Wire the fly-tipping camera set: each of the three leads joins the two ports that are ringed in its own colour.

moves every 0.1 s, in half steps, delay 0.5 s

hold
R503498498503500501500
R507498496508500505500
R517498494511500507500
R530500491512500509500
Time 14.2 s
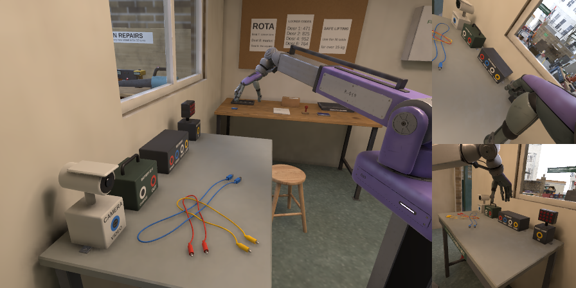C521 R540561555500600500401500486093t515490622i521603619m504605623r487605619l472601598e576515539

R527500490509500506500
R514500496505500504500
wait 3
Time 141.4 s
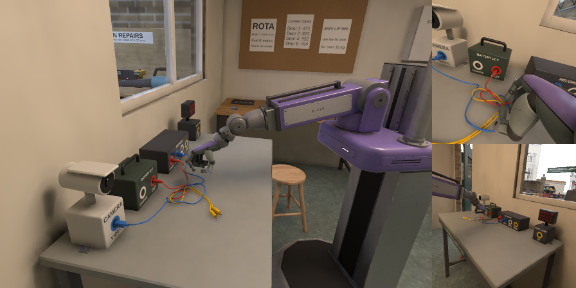C521 R487611452489590458404501527005t517531604i518565605m506536587r492532578l481532570e545561472

R517514455496430498500
R516514457496438498500
R515514463497450499500
R516514469499468498500
R515514474499484498500
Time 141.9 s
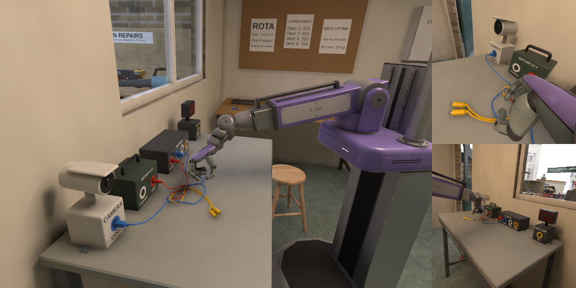C521 R491613441514590458406500467005t517531604i518565605m506536587r492532578l481532570e536564477

R509510485499494498500
hold
hold
hold
R513506490500502500500
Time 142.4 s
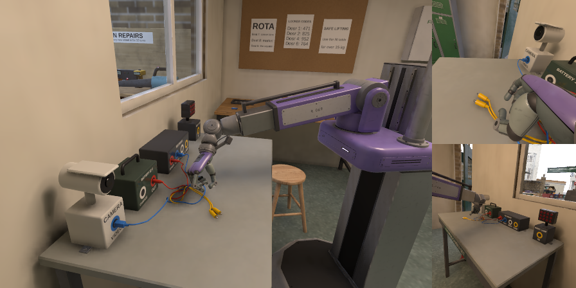C521 R496617432531589467427500431005t517531604i518565605m506536587r492532578l481532570e524567474

R524516478500504500500
R532530471500504500500
R529542475501504502500
R522544482
R513538490500502500500
R505528497
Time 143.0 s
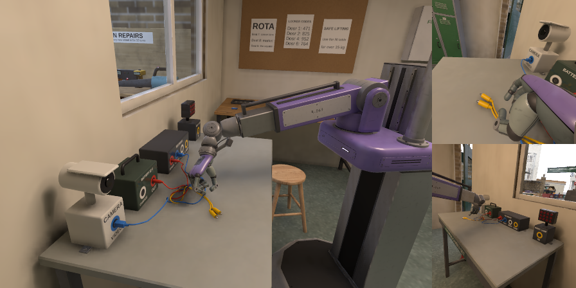C521 R497618430532589467428500431005t517531604i518565605m506536587r492532578l481532570e524569471

R503518501
hold
hold
R503504501i499501501
hold
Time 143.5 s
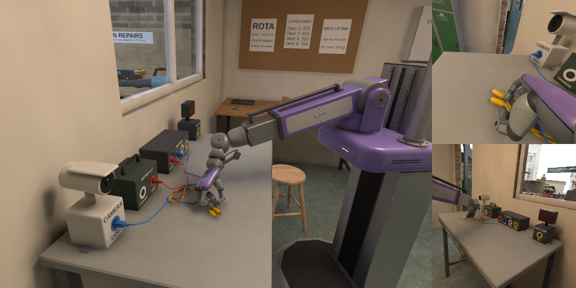C521 R503628424531589467426500433005t517531604i518565605m506536587r492532578l481532570e530577467

hold
hold
hold
Ri498501502
hold
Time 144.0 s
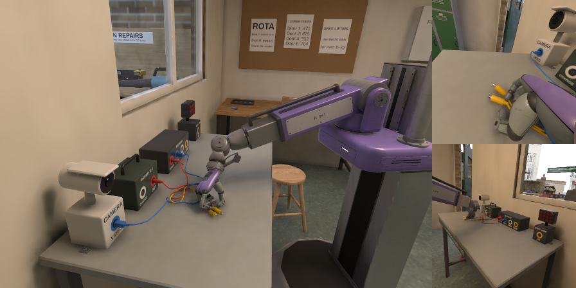C521 R503630424530589466426500433005t517531604i519564604m506536587r492532578l481532570e530578467

R501504502
Ri498502502
hold
hold
hold
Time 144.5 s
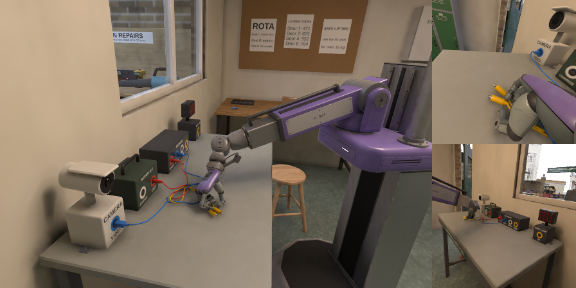C521 R503630424530589466426500433004t517531604i518564604m506536587r492532578l481532570e530578467

R501502502t500502500i499501501
R501500502t500505500i500501500
hold
Rt500504500
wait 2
Rt500501500
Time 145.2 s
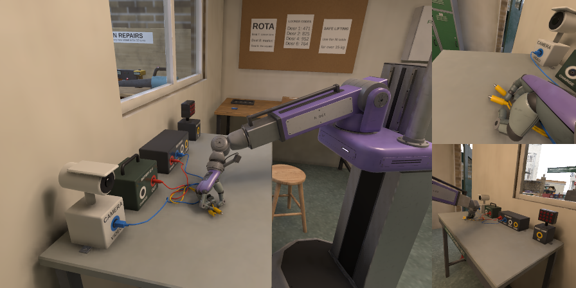C521 R503630424530589466426500433004t517531604i518564605m506536587r492532578l481532570e530578467

Rt500502500
hold
Rt500502500
R503494501
R501486502
R502476503t500501500
R501468506t500501500
R499462514t500501500
R497458523
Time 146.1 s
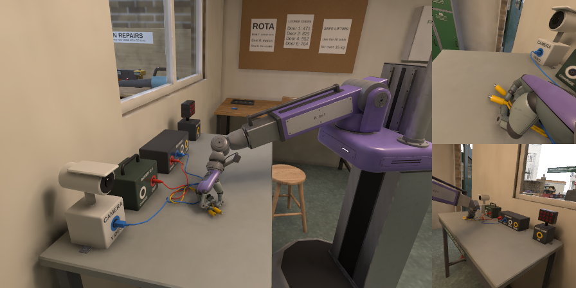C521 R503630424531589466426500433000t517538604i518564604m506536587r492532578l481532570e530578467

R498466527t500498499i500498500m500499499r500500499l501500500
R500478526t500497500i500499500m500499500r499500500
R499490517t500501500i500496500m499500500
R500496507i500496499m500501500
Ri501496499
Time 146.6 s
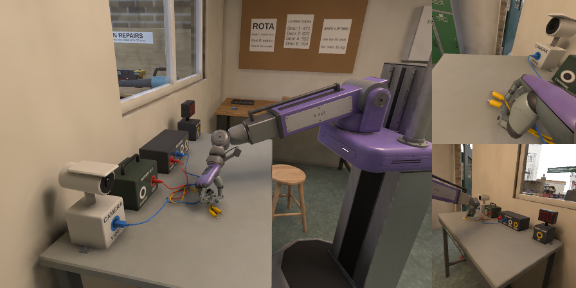C521 R503623426531589467426500433000t517539604i518565605m506536587r492532578l481532570e530573468

Ri501495499r501500499
hold
Ri500496499
Rt500501500i500496499
R497498502t500493500i499505501
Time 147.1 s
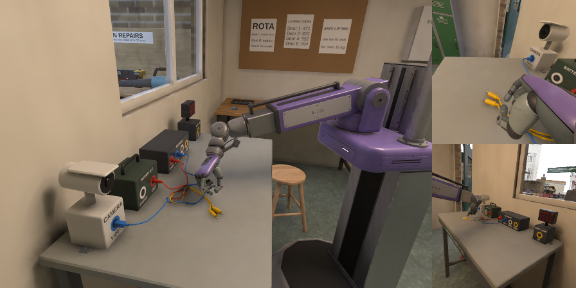C521 R502618430531589466426500433000t517539604i518562604m506536587r491532578l482532570e530569472

R485496502498496501500t500490500i498509502
R478496502i499509502
R478500502500496500500
R485500502500496500500
hold
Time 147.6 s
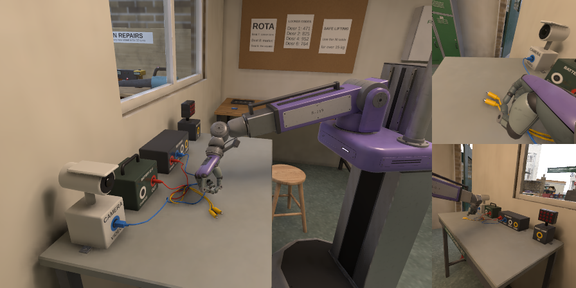C521 R502618430531589467426500433000t517541604i519555603m506537586r492532578l482532570e530569472

hold
hold
R513508490
R524518478501502502500
R530532472
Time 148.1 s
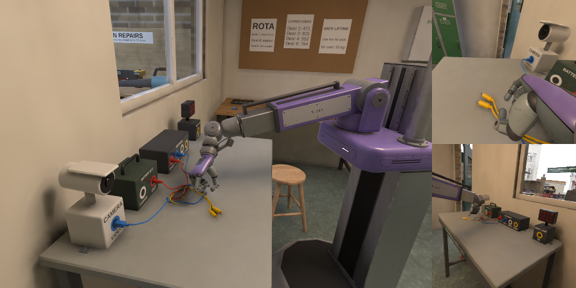C521 R497618431532589467428500430005t517531604i518565605m506537587r492532578l482532570e524569472

R528542473
R519544481
R511538491
R503526498
R503518501
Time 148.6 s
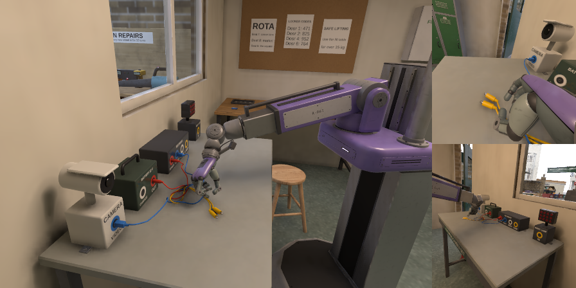C521 R500620428531589467428500431005t517531604i518565605m506537587r492532578l482532570e526570470

R503508501
Ri499501500
hold
Rt500499501i499501501
hold
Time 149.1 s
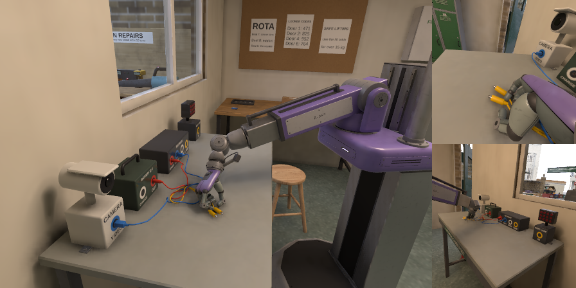C521 R503630424531589467428500431004t518531604i518564605m506537587r492532578l482532570e530578467

hold
Rt500503501i500498501
R503502501t500504501i501496500
hold
Rt499503500i500496499
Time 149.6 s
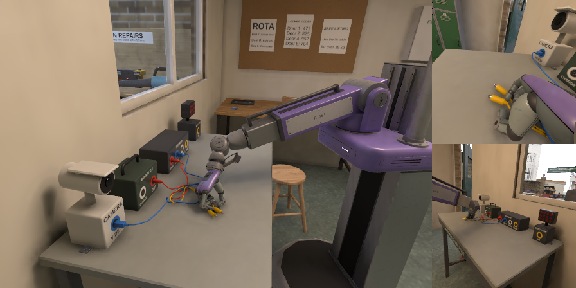C521 R503630424531589467428499431004t518531603i518564604m506537587r492532578l482532570e530578467

Ri500496499
Rt499502500i500496499
Rt499503500i500496499
Rt499502500i500500501
Ri500498499m500499499r500499499
R501500502t500502499i501497498m500498496r500499496l501499497
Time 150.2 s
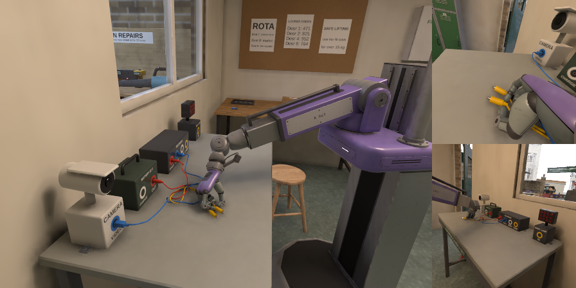C521 R503630424531589467428500431000t518534604i519560604m506537586r492532578l482532570e530578467

R501490502l501499496
R501478506t500504499i501495498m500498496r500499496l502499496
R503462517t499502499i500497499m500498496r500499496l501499496
R505452532i500498500m500498496r500499496l501500497
R506446552t500503498i500498499m500499496r500499496
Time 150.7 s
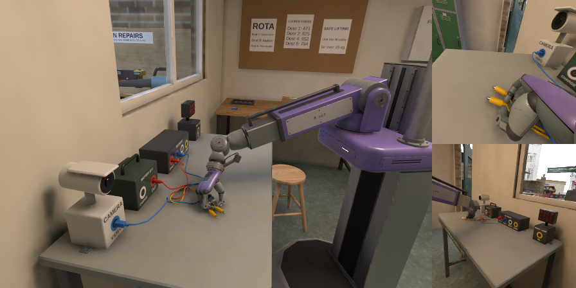C521 R503630424531589467428500431000t518536603i519558604m506537586r492532578l482532570e530578467

R508448568r500500496
R510458569
R509472558
R506484534t500504498i501497499
R503494512t500503498m500500499
